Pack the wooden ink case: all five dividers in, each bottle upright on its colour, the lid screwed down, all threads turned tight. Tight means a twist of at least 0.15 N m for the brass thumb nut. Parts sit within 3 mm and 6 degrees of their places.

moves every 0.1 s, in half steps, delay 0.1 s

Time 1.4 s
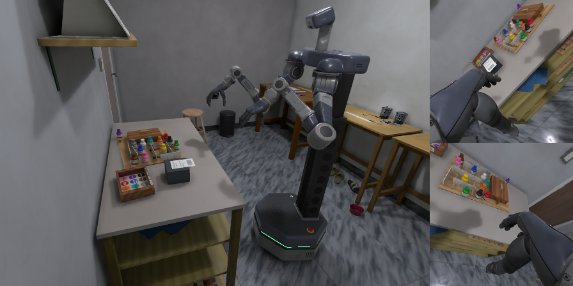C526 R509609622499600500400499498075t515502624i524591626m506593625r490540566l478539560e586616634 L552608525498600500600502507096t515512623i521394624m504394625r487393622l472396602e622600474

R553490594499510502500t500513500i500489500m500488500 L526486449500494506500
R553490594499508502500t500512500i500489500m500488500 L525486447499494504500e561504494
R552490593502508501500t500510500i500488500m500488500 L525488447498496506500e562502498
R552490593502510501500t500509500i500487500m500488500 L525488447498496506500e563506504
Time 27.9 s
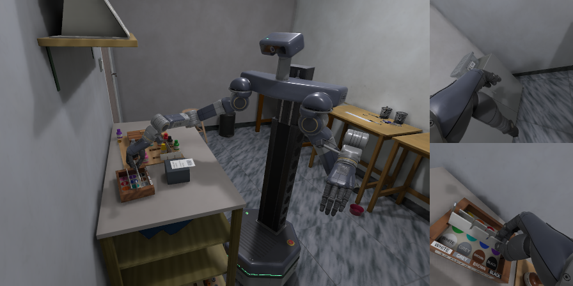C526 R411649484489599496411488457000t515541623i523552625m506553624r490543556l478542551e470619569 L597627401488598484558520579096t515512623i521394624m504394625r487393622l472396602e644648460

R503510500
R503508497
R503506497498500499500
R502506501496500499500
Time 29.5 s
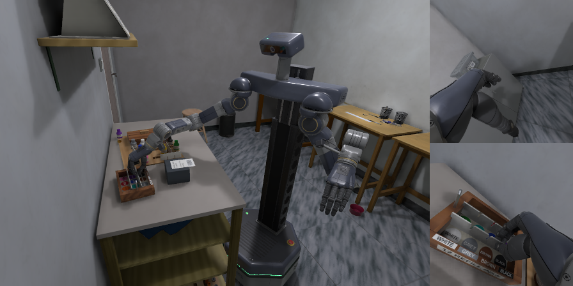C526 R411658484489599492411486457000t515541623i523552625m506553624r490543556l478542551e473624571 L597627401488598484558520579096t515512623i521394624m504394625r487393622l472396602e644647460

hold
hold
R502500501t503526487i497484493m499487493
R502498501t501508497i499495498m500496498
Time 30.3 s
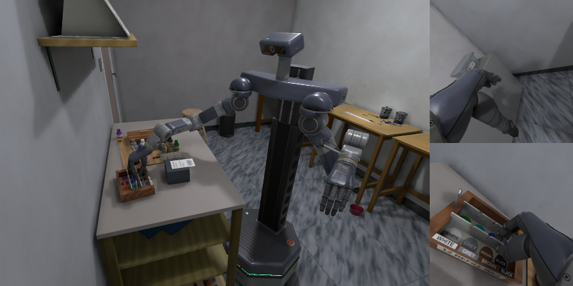C526 R411658484489599492411486457001t515538624i524555625m507555625r490543556l478542551e473624571 L597627401488598484558520579096t515512623i521394624m504394625r487393622l472396602e644648460

Rt500494500i500506500m499506500r500499502l500498504
R502486501t500495500r500498506l500499503
R502466501r500499504l501498504
R499446510r500499506l501499504
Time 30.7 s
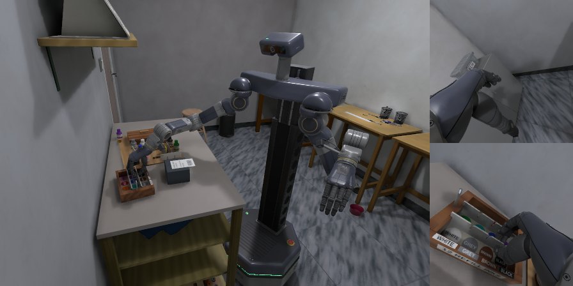C526 R411655484489599492411486457013t515533624i523561625m506561625r490541560l478540555e472623571 L597627401488598484558520579096t515512623i521394624m504394625r487393622l472396602e644647460

R496436523t500499501i500502500m500502501r500499505l501499504e484468512
R489436546501502498500t500490501i500510500m500510501r500498503l500500503
R482444572501502496500r500500502
R477460594501502496500t500492500r500500501l500500501
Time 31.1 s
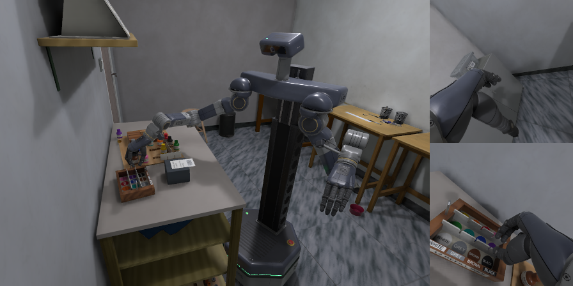C526 R409643491489599493410487458024t515527625i523567625m506567626r490540565l479539559e470617577 L597627401488598484558520579096t515512623i521394624m504394625r487393622l472396602e644648460

R474480610503504497500e517494563
R472494618503504497500e524498563
R472498621503504497500e527498560
R472498621502504494500
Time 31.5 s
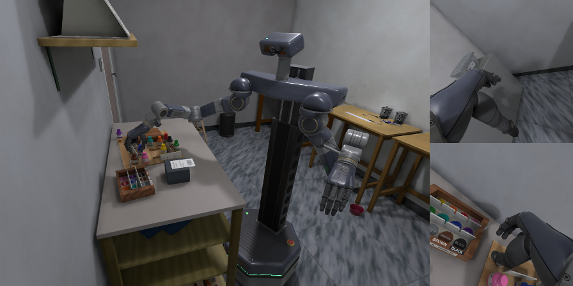C526 R403639515492599494409490460033t515522625i523571625m506571626r490540566l478539559e476617591 L597627401488598484559520579096t515512623i521394624m504394625r487393622l472396602e644647460

R472496618502504494500
R472494618503504497500
R470496620503506497500e521490540
R470496620503506497500e518484537
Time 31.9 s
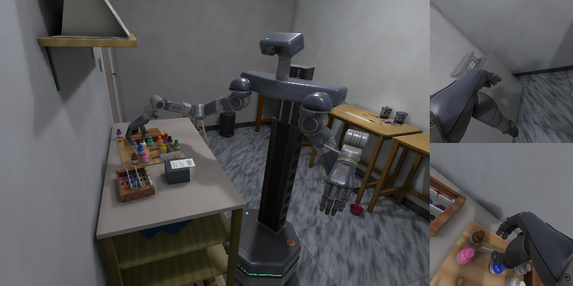C526 R396639541495600496408494462033t515522625i523571625m506571626r490540566l478539559e481616600 L597627401488598484558520579096t515512623i521394624m504394625r487393622l472396602e644648460

R472496618503504497500e515484529
R473496617503504497500e510482522
R473496614503504497500e506480518
R476496604503504497500e499480513
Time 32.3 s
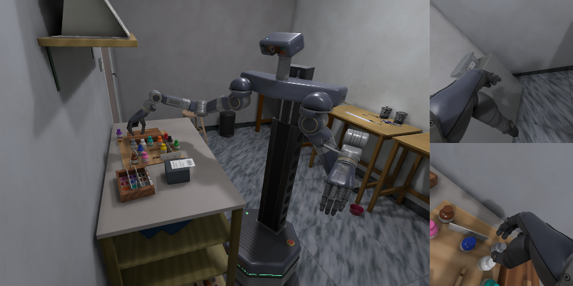C526 R389639567498600498406497466033t515522625i523571625m506571626r490540566l478539559e483612605 L597627401488598484558520579096t515512623i521394624m504394625r487393622l472396602e644647460

R480496591503504497500e496478507
R484496576e493478505
R486496565501502498500
R492498543
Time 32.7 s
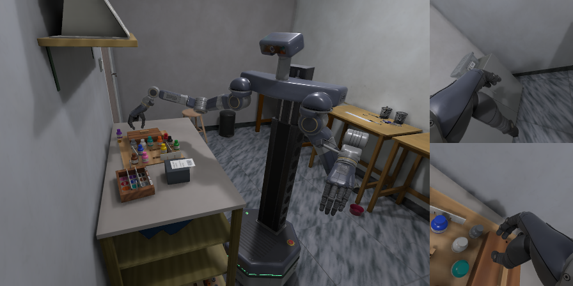C526 R385638586500600499405500468033t515522625i523571625m506571626r490540566l478539559e482607607 L597627401488598484559520579096t515512623i521394624m504394625r487393622l472396602e644647460

hold
R502498501
hold
hold
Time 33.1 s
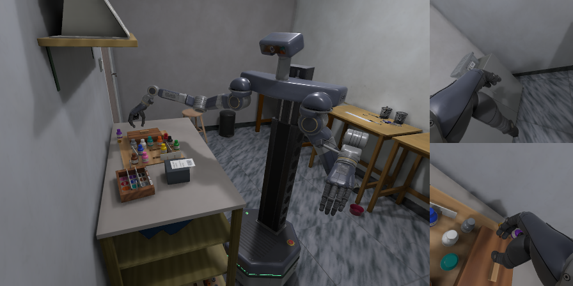C526 R384638590500600500405500468033t515522625i523571625m506571626r490540566l478539559e482607607 L597627401488598484558520579096t515512623i521394624m504394625r487393622l472396602e644647460

hold
hold
hold
R504498498
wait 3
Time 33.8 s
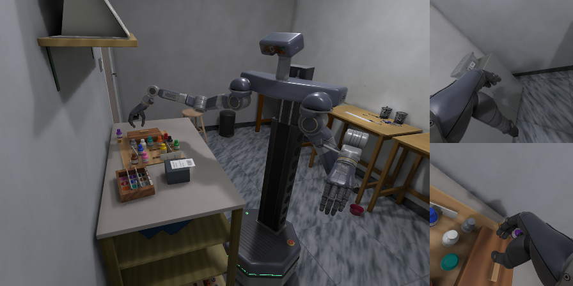C526 R384638589500600500405500468033t515522625i523571625m506571626r490540566l478539559e482607607 L597627401488598484558520579096t515512623i521394624m504394625r487393622l472396602e644647460

B502504500
B507514500
B514528500
B520540500
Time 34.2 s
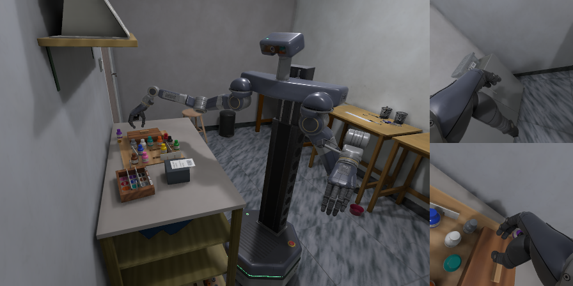C526 R385639585500600499405500468033t515522625i523571625m506571626r490540566l478539559e484607600 L599626396488598483559521578096t515512623i521394624m504394625r487393622l472396602e646648454

B524548500
B525552500
B524550500
B521543500
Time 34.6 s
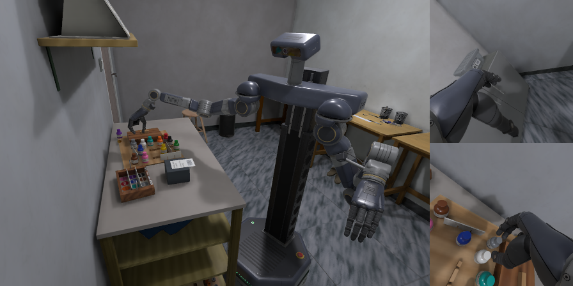C526 R393638559500600500405500468033t515522625i523571625m506571626r490540566l478539559e491607577 L606628370488598484558520579096t515512623i521394624m504394625r487393622l472396602e653647431

B517533500
B511521500
B504508500
hold
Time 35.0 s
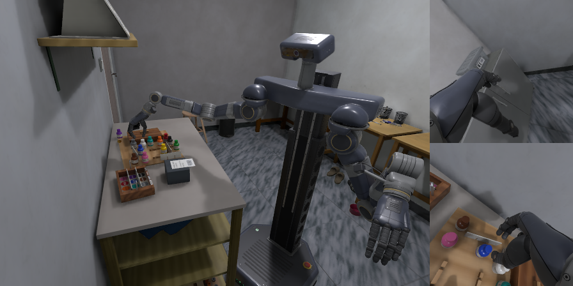C526 R397638548500600500405500468033t515522625i523571625m506571626r490540566l478539559e494607566 L610628359488598484559520579096t515512623i521394624m504394625r487393622l472396602e657647420

hold
hold
hold
hold
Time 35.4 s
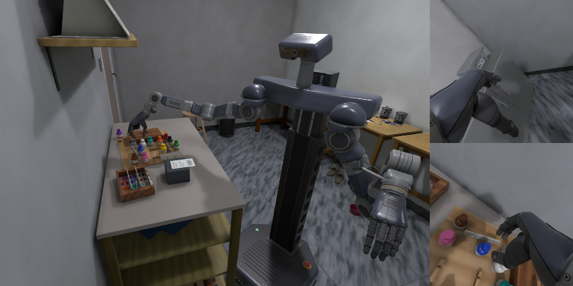C526 R396638550500600499405500468033t515522625i523571625m506571626r490540566l478539559e494607567 L609627361488598483558520579096t515512623i521394624m504394625r487393622l472396602e656647421

hold
hold
hold
hold
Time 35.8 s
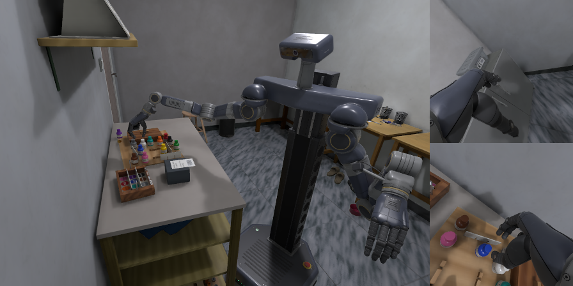C526 R396638550500600500405500468033t515522625i523571625m506571626r490540566l478539559e494607567 L609627361488598484558520579096t515512623i521394624m504394625r487393622l472396602e656647420

R503480500t500501500
R503470500
R503500500
R503542500
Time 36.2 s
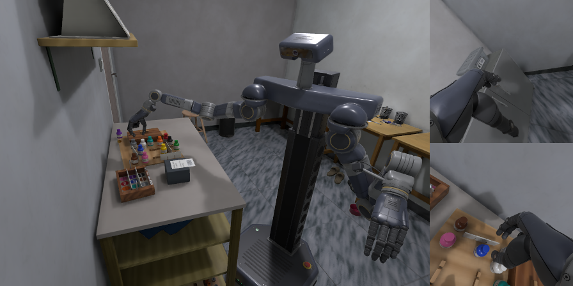C526 R396636549500600500405500468033t515523625i523571625m506571626r490540566l478539559e494606567 L609627361488598484558520579096t515512623i521394624m504394625r487393622l472396602e656647420

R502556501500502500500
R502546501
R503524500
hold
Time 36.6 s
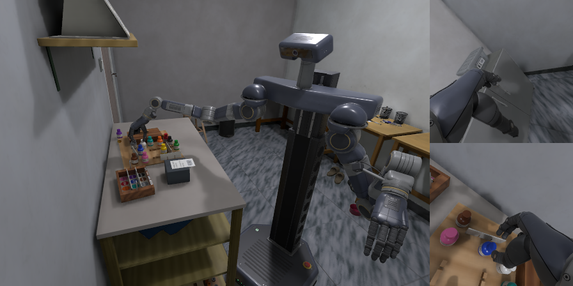C526 R396646550500600500405500469033t515523625i523571625m506571626r490540566l478539559e495611566 L609627361488598484559520579096t515512623i521394624m504394625r487393622l472396602e656647420

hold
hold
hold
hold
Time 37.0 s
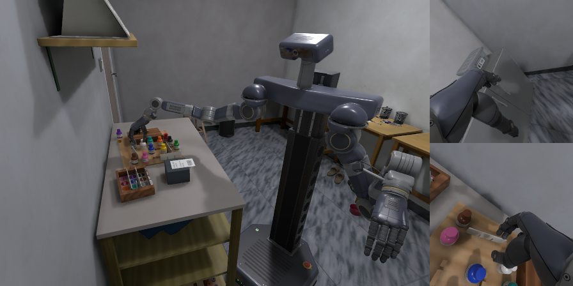C526 R396646550500600500405500469033t515523625i523571625m506571626r490540566l478539559e495611566 L609627361488598484558520579096t515512623i521394624m504394625r487393622l472396602e656647420

R513498503502488501500
R526498507502474501500
R532498509500468500500
R535498509500466500500e511500512
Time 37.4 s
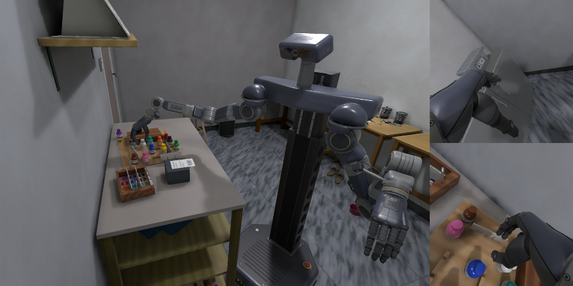C526 R400646551500600500411500454033t515523625i523571625m506571626r490540566l478539559e497612567 L609627361488598484558520579096t515512623i521394624m504394625r487393622l472396602e656647420

R532498509500466500500e509496511
R526496507500472500500e505496507
R516496503500484500500e502496504
hold
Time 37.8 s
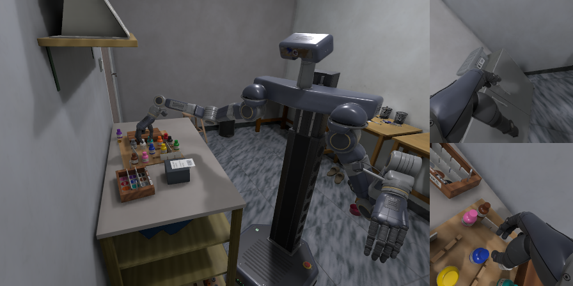C526 R405646552499600501422500438033t515523625i523571625m506571626r490540566l478539559e499612569 L609627361488598484558520579096t515512623i521394624m504394625r487393622l472396602e656647420

hold
hold
R515500505498492499500
R528500508498482499500
R533502508500478500500
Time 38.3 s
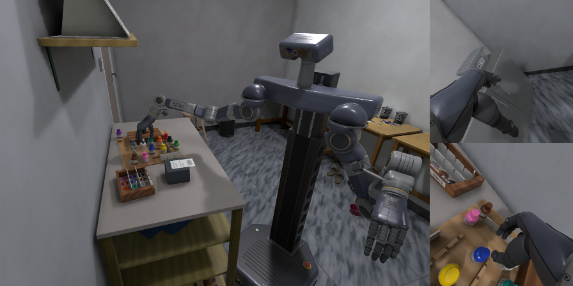C526 R407646553500600500425500434033t515523625i523571625m506571626r490540566l478539559e499612570 L609627361488598484559520579096t515512623i521394624m504394625r487393622l472396602e656647420

R530502508500480500500
R519504506500488500500
R507510501t500501500m500499500
R503524500t500506499i500497500m500496499
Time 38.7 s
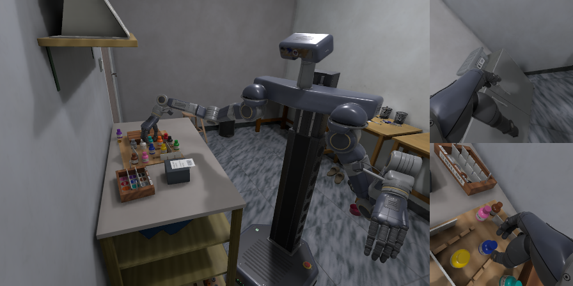C526 R412647554500600500433500426032t515523625i523571625m506571626r490540566l478539559e501613571 L609627361488598484558520579096t515512623i521394624m504394625r487393622l472396602e656647420

R503532500t500504500i500496500
R503526500t500505500i500495500m500495500
R502514501t500503500i500495500m500496500
R503506500t500504500i500495500m500496500
